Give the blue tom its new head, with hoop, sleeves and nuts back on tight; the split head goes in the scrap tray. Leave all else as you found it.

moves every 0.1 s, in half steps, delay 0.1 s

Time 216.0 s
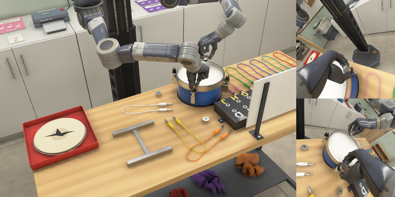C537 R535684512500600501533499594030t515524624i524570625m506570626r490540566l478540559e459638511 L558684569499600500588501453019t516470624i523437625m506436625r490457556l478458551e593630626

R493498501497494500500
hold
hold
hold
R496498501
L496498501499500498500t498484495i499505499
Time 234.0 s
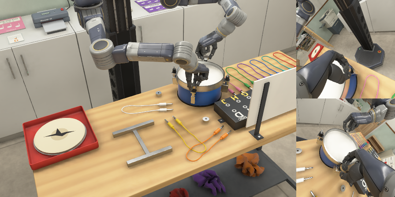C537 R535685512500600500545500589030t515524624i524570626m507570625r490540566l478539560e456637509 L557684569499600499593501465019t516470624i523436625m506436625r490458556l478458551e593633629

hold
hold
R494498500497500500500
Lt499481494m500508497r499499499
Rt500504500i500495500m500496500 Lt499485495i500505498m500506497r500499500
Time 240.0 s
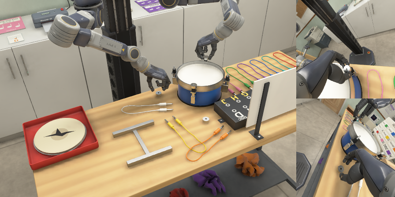C537 R498707541500600500599500516036t514521624i524572625m507572625r490540566l478539560e415612505 L557684569499600500585501448018t518470624i524436625m506437624r490457556l478459551e593631625

L498496504500496500500t500501500i500499500m500499500
L498496504500494497500t500502500i500498500m500498500
L498492504500494497500t500502500i500496500m500497500
L498478501t500503500i500495500m500496500
L498468491500494500500t498505500i500494500m500493500r500502504l500501502e502480496
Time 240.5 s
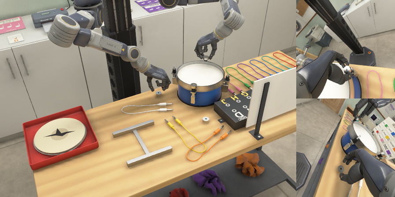C537 R498707541500600500599500516036t514521624i524572625m507572625r490540566l478539560e415612505 L557683569499600501587501451025t518474624i524433625m505434624r490457556l478459551e593630626

L493468464500480500500l500502505e499478480
L490474433500464500500t498503500m501497501r500502506l500501504e497486463
L485482405500454500500t498501500e494494444
L481488389499448498500r500500504l501500502e492498441
L480496385499444498500r500500502e488500434
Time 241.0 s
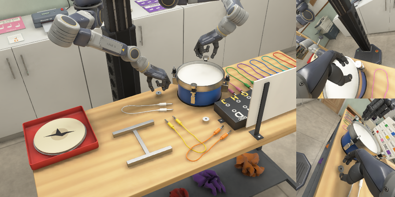C537 R498707541500600500599500516036t514521624i524572625m507572625r490540566l478539560e415612505 L555676552499600501597501478035t516479624i524428625m506428625r490460562l478460556e592627615

L480504385499444498500r500500502l500500502e485498436
L482510387499444498500r500500502l500500502e483504441
L482516387499442498500e480506440
R498498501 L482526387497442500500m500499500e478508440
L481536389499444498500e475512443
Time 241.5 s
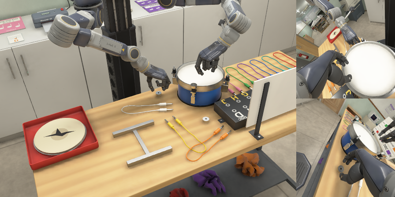C537 R498707541500600500599500516036t514521624i524572625m507572625r490540566l478539560e415612505 L550678521499600501595500530036t515479624i524428625m506428625r490459566l478460559e587627599

L482546397499444498500e470516441
L485560402499444498500e470516447
L488578418497444500500
L489588435497446500500
L493582464499454498500
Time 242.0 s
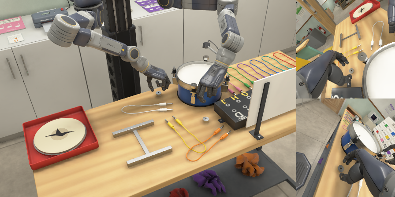C537 R498707541500600500599500516036t514521624i524572625m507572625r490540566l478539560e415612505 L546695494499600501567500574036t515479624i524428625m507427626r490459566l478460559e579633586

L497566487497466497500e492512491
L499538498497482497500
hold
hold
hold
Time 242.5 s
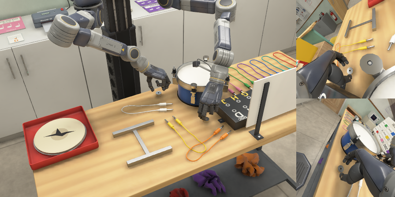C537 R498707541500600500599500516036t514521624i524572625m507572625r490540566l478539560e415612505 L545706491500600500551500586036t515479624i524428625m507427626r490459566l478460559e578634584

hold
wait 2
L503498503
hold
L500500503
hold
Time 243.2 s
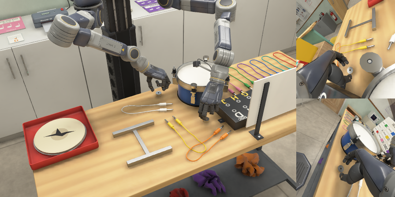C537 R498707541500600500599500516036t514521624i524572625m507572625r490540566l478539560e415612505 L546706491500600500551500586036t515479624i524428625m507427626r490459566l478460559e579634585

hold
R501516504 L498514501
R500532506 L498530501
R500534503 L498532501
R500526503 L498524501
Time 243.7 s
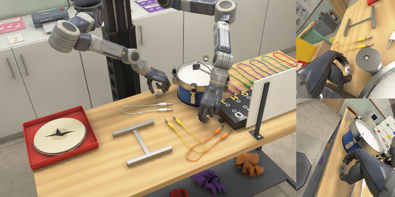C537 R498712542500600500599500516036t514521624i524572625m507572625r490540566l478539560e414619504 L546712491500600500551500586036t515479624i524428625m507427626r490459566l478460559e578638584

R500514503 L497512503
hold
hold
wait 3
R500500503
R500502503
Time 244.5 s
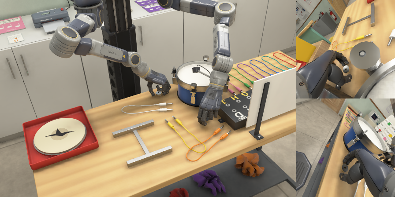C537 R498714542500600500599500516036t514521624i524572625m507572625r490540566l478539560e414622504 L545713491500600500551500586036t515479624i524428625m507427626r490459566l478460559e577639584

hold
Rt501500500
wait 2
Re498512501
Re480530501
Re473546502
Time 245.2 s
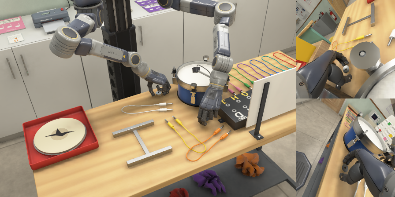C537 R498714542500600499599500516036t514521624i524572625m507572625r490540566l478539560e412625504 L545713491500600500551500586036t515479624i524428625m507427626r490459566l478460559e577639584

Rt502501500e470556508
Re468564512
Ri500499500m500499500e468564515 Lt500499500i500501500m500502500
R500500503500498500500t500509500i500491500m500491500e479548513 L500500503500502500500t500490500i500510500m500511500
R500500503500496500500t500511500i500489500m500489500 L500500503500504500500t500488500i500512500m500512500
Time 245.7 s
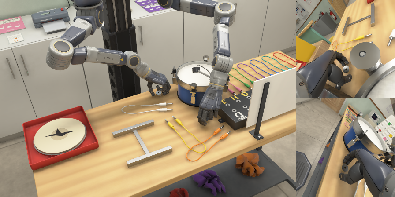C537 R498714542500600500599500516035t515522624i524572625m507571625r490540566l478539560e404640507 L545713491500600500551500586034t515478624i524429625m507429626r490459566l478460559e577639584

R500502503500494500500t500511500i500488500m499488500 L498498501500506500500t500489500i500512500m500512500
R501502502500494500500t500503500i500495500m499500500 L500498500500506500500t500502500i500505500m500501499
R500502500500494500500t500505498i499499499m500498498 L501500502500506500500t500495498i499501499m499504498
R498502501500494500500t501512496i499497498m500496497r500500498l501500498 L500500503500506500500t501486496i499502498m499506497r500500498l501500498
R498488501500486500500t501518494i499493497m500492496r500500497 L500480503t502480494i498505497m499509496r500500497
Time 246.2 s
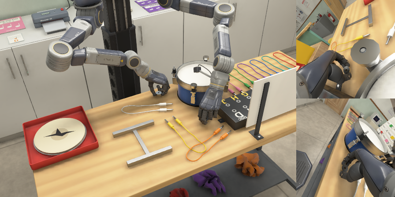C537 R498714542500600500598500521021t515527624i524563626m506564625r490540566l478539560e405637506 L545713491500600500556500583020t515473625i524439625m506437626r490459566l479460559e577641584

R498468501500474500500t501517495m499492497r500500497l501500497e515444493 L502452506i499507498m500509496l501500497e508470503
R503454503500462500500i499492497r500500497e512452495 L510436515t501483495m500510496r500500497e516458513
R504450505500450500500i498492498r500500497l501500498e503496500 L515436527i499508498r500500497l500500498e522462526
R505448506500444500500m500491497r500500497l500500498e501532502 L520436530500502500500t500483495r500500497l500500498e523468530
R507444508500436500500e520530496 L527434537e526464536
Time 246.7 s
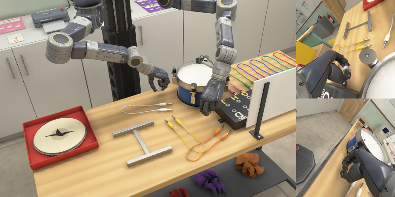C537 R499704542500600500585501552020t515529624i524563625m506564625r490540561l479539556e407632505 L548700494500600500556500583018t516471624i524439625m506436626r490460561l479460555e582631589

R513432510500418500500r500501497l500500498e556516489 L541430557r500500497l500499498e532462559
R523424515500404500500e593502486 L555428577e535464575
R535424523500400500500r500501498l500501498e626488490 L564434587501502502500e533470588
R546432526500400500500e646480501 L567446593r499499498l500499498e527478593
R557448530498400501500e663480518 L568458595500502500500e521486595
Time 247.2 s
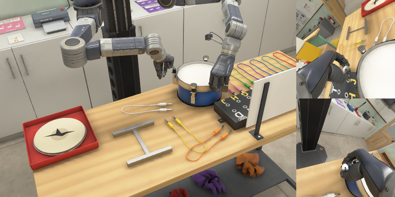C537 R505685545501600500520500598020t515528624i523563625m506564625r490541558l478540553e433631503 L561682512500600500558500582018t516471624i524439625m506436626r490460558l479459553e591622611

R560466533498408501500m500492497r499501499l500501499e658472536 L561472587500502500500e514494580
R550482528498426501500e627474541 L546490566t500483495r500498499e507502560
R533494519500450500500 L527502540
R512500508500478500500r500502499l500501499 L507504518
hold
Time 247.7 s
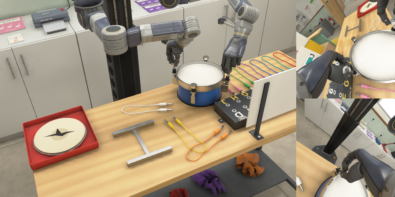C537 R518679552500600500455500589020t515529624i523563625m506564625r490542556l478541552e461627511 L575678530499600500558500581018t515471624i524439625m506436626r490457556l478458551e593622626

hold
hold
hold
hold
hold
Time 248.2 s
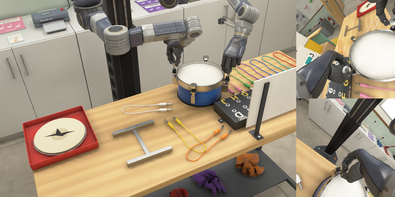C537 R518679552500600500455500589020t515529624i523563625m506564625r490543556l478542551e461627511 L575678530500600500558500581018t515471624i524439625m506436626r490457556l478458551e593622626

R496500501
hold
hold
hold
R494502500 L496504501
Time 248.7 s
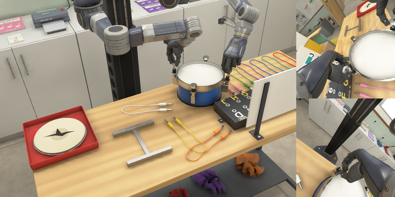C537 R518679552500600500455500589020t515529624i523563625m506564625r490543556l478542551e461627511 L575678530500600500558500581018t515471624i524439625m506436626r490457556l478458551e593622626

R492508499 L493510501
R493512498 L493514501
R497512500 L496514501
R498508501
hold
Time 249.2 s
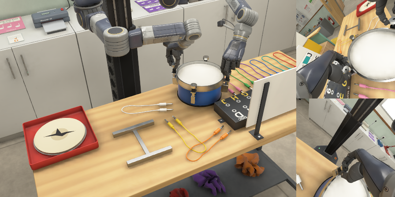C537 R517682551500600500455500589020t515529624i523563625m506564625r490543556l478542551e460629510 L574682530500600500558500581018t515471624i524439625m506436626r490457556l478458551e593624626

hold
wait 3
R497498500 L496498501
hold
Rt500516496
hold
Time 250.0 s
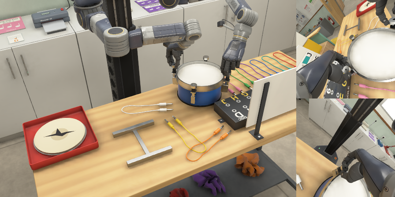C537 R517682551500600500455500589020t515529624i523563625m506564625r490543556l478542551e460629510 L574682530500600500558500581018t515471624i524439625m506436626r490457556l478458551e593623626

hold
hold
Le502524499
Le503544497
Le499556496
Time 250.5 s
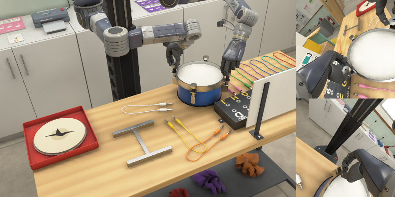C537 R517682551500600500455500589020t514529624i523563625m506564625r490543556l478542551e460628510 L574682530500600500558500581018t515471624i524439625m506436626r490457556l478458551e593628626

Le498556494
R496498501
Re501528502
Re500536503 Le500504497
R497502500500502500500 L497500500500484500500e499514508
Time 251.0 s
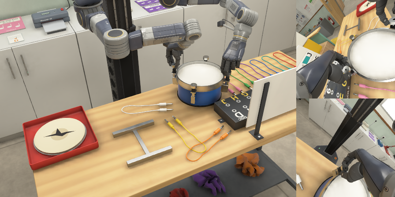C537 R517682551500600500455500589019t514529624i523563625m506564625r490543556l478542551e460633511 L574682530500600500558500581018t515471624i524439625m506436626r490457556l478458551e593635626

R497506500500506500500 L497500500500456500500
R497506500500518500500t503515495i499492497m500491496 L497498500500436500500
R496506501499536498500 L494498500500428500500
R496504501499550498500 L496500498500426500500
R497504500500556500500 L497500500500426500500
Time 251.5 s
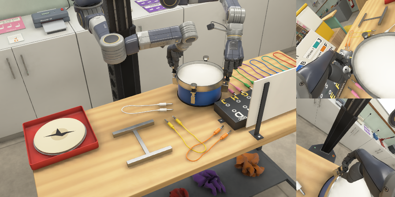C537 R517684551500600499478501598019t515529624i524562625m507564625r490543556l478542551e453636508 L574682529500600500506500600018t515471624i524439625m506436626r490457556l478458551e593629632

R497502500500562500500 L497500500500426500500e498442476
R497500500500572497500 L497500500502422499500
R497500500500580497500e425498483 L497500500502418499500e495466441
R498500501500592500500 L497502500500408500500
R500500500500600500500e427468489 L498502501500400500500e484492405
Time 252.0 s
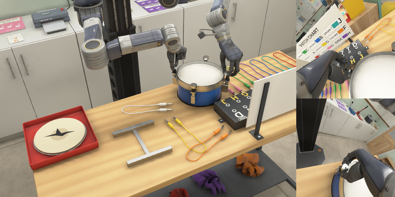C537 R517684552499600500547501588019t515529624i524562625m507564625r490543556l478542551e435636503 L574683529500600500436500577018t515471624i524439625m506436626r490457556l478458551e592618620

R500498500500592497500 L498502501500406500500
R497498500499580498500 L497500500503418500500e478500416
R500498500500574500500 L498500501503430500500
R500498500499572498500 L497500503503454500500
R497500500499570498500 L497500503500478500500
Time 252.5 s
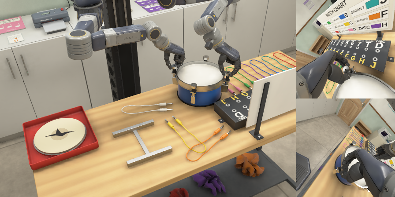C537 R517684552500600500595500531019t516529624i524562625m507564625r490543556l478542551e427622503 L574683529500600500402500518018t515471624i524439625m506436626r490457556l478458551e587619601

R498500501500574500500e527504501 L497500503500492500500
R500498500500580500500
R499498498500588500500
R500498500499594498500t501514497m499491497
R502498499499602498500t500510498i499494499m499493498e612502525
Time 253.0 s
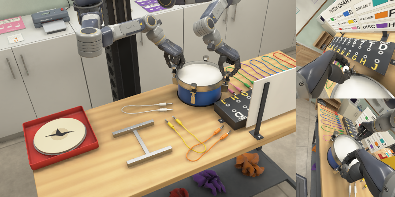C537 R518684552500600500590500456019t516529624i524562625m507564625r490543556l478542551e442625504 L574683529500600500401500515018t515471624i524439625m506436626r490457556l478458551e587619600

R500498497500610500500t500510498i499495499e623490542
R499498498498614501500t501513497e622470556
R497500500498612501500t501515496i499495498m500493497e606438565
R497498500498580501500t502517495i499494498m500492497e564438550
R497498500498534501500
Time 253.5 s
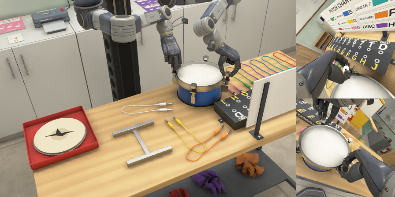C537 R518684552500600500517500401019t514528624i523561625m507564625r490543556l478542551e470615518 L574683529500600500401500515018t515471624i524439625m506436626r490457556l478458551e587619600

R494496500500508500500
Rt503513497i499496499m500493497
Rt502511498i499497499m500494498
R496498501500496500500t501505499i500498499m500497499e495492497 L496496501500502500500
R496498501500492500500t499500500i500500499m499500500e493484498 L496498501500508500500
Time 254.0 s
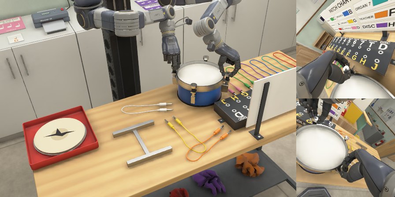C537 R518684552500600500515500401020t515528625i524561625m507564625r490543556l478542551e470614519 L574683529500600500401500515018t515471624i524439625m506436626r490457556l478458551e587619600

R496498501500470500500t499499500i500501500m500502500e478478490 L496500501500530500500
R494498502500440500500t499498499i500503500m500503499 L496500501500560500500
R493498501500414500500t499497499i500504500m500504499e422478461 L496500501498586501500e526496583
R494500500502396499500t499497499m500504500e394480454 L494502502498602501500
R496500501500398500500t500499500i500503500 L494500502500602500500
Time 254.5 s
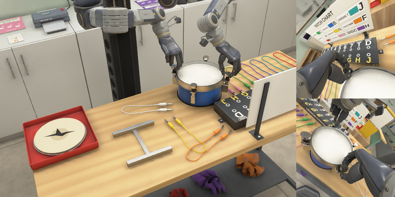C537 R518684552500600500569500427028t514524624i524566625m507568625r490543556l478542551e455608511 L574684529500600500428499569018t515471624i524439625m506436626r490457556l478458551e591618616

R496498501500410500500r500500503l500500503e399494468 L494500502500590500500e507498573
R496498501502418499500i500502500r500498506l500499504 L494500502500582503500
R496498501502424499500t501501500r500497507l501497506e423494487 L495500504498576501500e500512540
R496500501502430499500r500499504l501498503 L496500501498570501500
R497498500502434499500i500501500r500500502l500500502 L496500501498568501500
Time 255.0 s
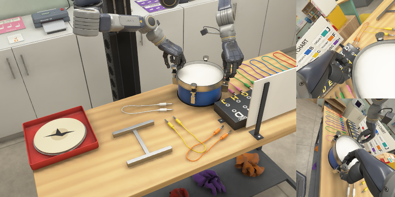C537 R517684552499600499600501495030t515524624i524569625m507569625r490541563l478540557e433606506 L574684529500600501495499600018t515471624i524440625m506436626r490457556l478458551e593620630

R499498498502436499500r500500502l500500502 L497500503498564501500
R500498497500440500500r500499503 L497500503500560500500
R499500498500440500500r500500502e485544486 L496500501500560500500
R496500501500438500500r500499501l501500501 L496500501499564498500
R497498503499434498500 L496498501499566498500e498524457
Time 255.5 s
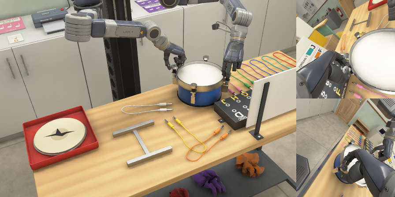C537 R517684551499600500587501550030t515524624i524569625m507569625r490541566l478540559e428614504 L574684530499600500551500586018t515471624i524440625m506437626r490457556l478458551e593634628

R496500501500424500500l501499501 L497500503500574500500
R497500500500410500500 L498500501502590499500
R497500500500398500500e573548506 L498500501502602499500e481498395
R497500500500390500500 L498500501500610500500e472474384
R498500501500388500500 L498500501499614498500
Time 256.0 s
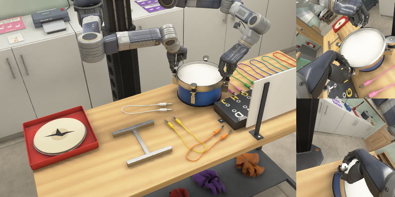C537 R517684551500600500518500598030t515524624i524569625m507570625r490540566l479539560e443630504 L574684530499600500598501518018t516471624i524440625m506437626r490457556l478458551e589635606

R498498501500386500500e611502537 L498498501499614498500e448476381
R497498500497404500500 L497498500502596499500t499483495
R497498500497448500500 L497498500502554499500
hold
hold
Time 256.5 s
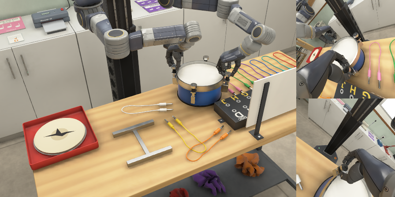C537 R518683551500600500454500589030t515524624i524569625m507570625r490540566l479539560e460631510 L574684530498600500588502453018t516471624i524440625m506437626r490457556l478458551e581631587

hold
hold
R497500500500502500500t500506500i500495500m500494500 L494498500500496497500t498490497i499504498m500505498
R496500501500512500500t500511500i500490500m500488500 L496498498500488497500t500498500i500501500m500501500
R496500501499540498500t500510500i500490500m500489500e464498483 L496498498500460497500t500501500i500499500m500499500
R496502498499568498500t501501499i499502500m499500499 L496498498500430497500t500502500i500497500m500498500e534506558
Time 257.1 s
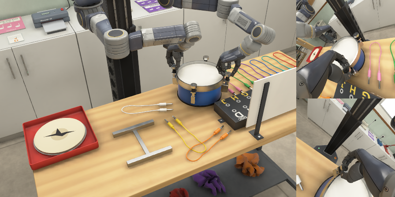C537 R518684552500600500461500592021t514528625i524564625m507564626r490540566l479539560e457630509 L574684530499600500592501460020t516473625i524439625m506436626r490457556l478458551e582632590

R496502498500594500500t502508497i499501499m499498497r500501498l500501498 L499498498502406499500t500503500i500497500m500497500
R496502498500612500500t504515495i498497498m499494496r500500497l500500497e396496471 L500498500502390499500t500504500i500493500m500494500r500501501l500501501
R496500501499616498500t503514496i499494498r500500497l501500497 L498498504502386499500i499494500r500501502l501502503
R497498503500610497500t502514496i499491498m500491497r500500497l501500497e413454488 L497496505500390500500t499500500m500498499r500502506l501502505e524502611
R497498503500596497500r500500497 L497496503497402500500r500501504l500501503
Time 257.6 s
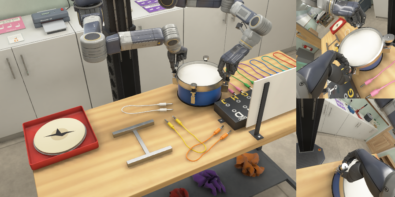C537 R517684551499600499551501586019t515531623i523566625m506565625r490540563l479539557e432625503 L574684529499600501586500550032t516478625i524431625m506430626r490458558l479460553e592634618

R497498503502582499500r500500497l500500498e466422506 L498498501499418498500l500500502e509476566
R498500501502574499500r500500497l500500498e493396519 L498500501500428500500r500502503l500500502
R498500501500566500500 L498500501500434500500
R497498503500558500500r500501498l500501498e518428524 L498498501500442500500r500501503
R497500503502558499500e510486505 L498498501500444500500l500500502
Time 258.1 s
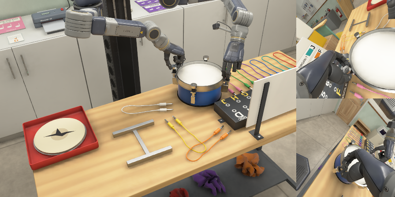C537 R517684551499600499595501531019t515530624i524565625m506564625r490540559l479539553e431601508 L574684530499600500532500595031t515476625i523430625m506431625r490461564l478461557e593624631

R497500503502562499500e517516496 L497500500500440500500
R498498501500564500500i499493498r500501499l500501499 L494498500500436500500r500499501e495466488
R498498501499570498500 L493498501500432500500r500499501l501500501e503516485
R500498503499576498500 L497498503500424500500r500499501e502522469
R501498502502580499500r499501499l500501499 L500498500500418500500
